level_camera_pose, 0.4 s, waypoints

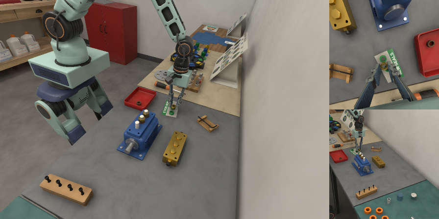R 97 484 622, 0 100 0, -93 -1 37, 23. Base. Camera 541, 7 64 76, 99 -10 0
R524621406500600500407499537023 B500500500

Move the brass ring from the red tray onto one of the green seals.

R523625402500600500407499537018
